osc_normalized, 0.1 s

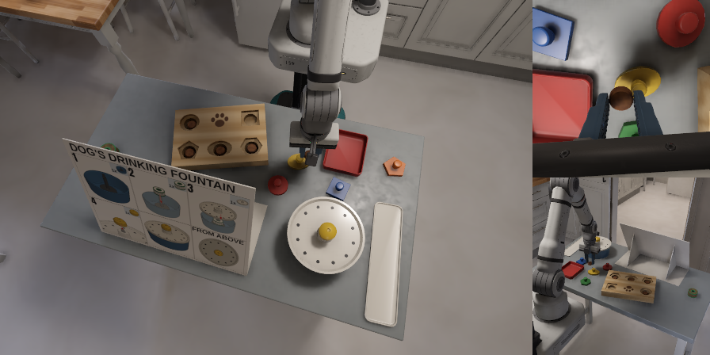R 485 92 74, 0 0 -100, 20 -98 0, 27. Base. Camera 831 104 761, -34 -14 -93, -28 96 -5

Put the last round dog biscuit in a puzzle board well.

[-0.063, -0.138, -0.003, 0.005, -0.003, 0.025, 0.52, 0.000, 0.000, 0.000]
